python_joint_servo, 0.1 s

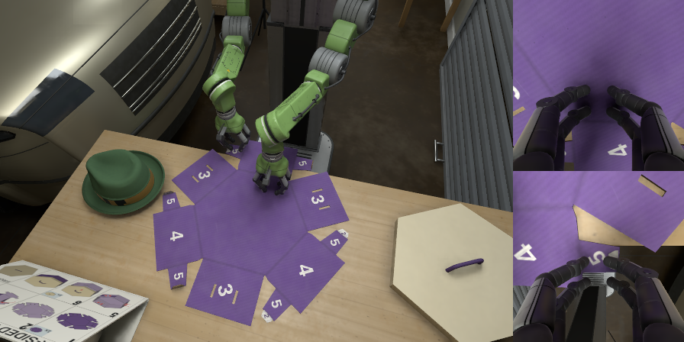R joints -9 -30 64 66 142 123 -123, 424 -125 19, 1 9 -100, 0 -100 -9, 19, tips 18 -20 147, 18 15 145, -18 20 147, -18 -21 147. L joints -19 12 31 57 139 116 -110, 561 42 19, 10 0 -100, 0 -100 0, 24, tips 18 20 146, 18 -20 147, -18 -19 146, -18 20 146. Torso joints 750. Base. Camera 1042 181 868, -52 -20 -83, -27 96 -6
right.servo_j([-0.149, -0.530, 1.123, 1.153, 2.485, 2.141, -2.148])
right.gripper.move(0.019)
right.move_thumb(0.018, -0.020, 0.147)
right.move_index(0.018, 0.015, 0.145)
right.move_middle(-0.018, 0.020, 0.147)
right.move_ring(-0.018, -0.021, 0.147)
left.servo_j([-0.330, 0.211, 0.534, 1.001, 2.432, 2.030, -1.927])
left.gripper.move(0.024)
left.move_thumb(0.018, 0.020, 0.146)
left.move_index(0.018, -0.020, 0.147)
left.move_middle(-0.018, -0.019, 0.146)
left.move_ring(-0.018, 0.020, 0.146)
torso.move(0.750)
base.move(0.000, 0.000, 0.000)

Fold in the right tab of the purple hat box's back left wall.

right.servo_j([-0.155, -0.536, 1.154, 1.151, 2.461, 2.181, -2.164])
right.gripper.move(0.030)
right.move_thumb(0.018, -0.021, 0.147)
right.move_index(0.018, 0.026, 0.148)
left.servo_j([-0.329, 0.207, 0.522, 1.002, 2.442, 2.008, -1.914])
left.move_middle(-0.018, -0.026, 0.148)
left.move_ring(-0.018, 0.026, 0.148)
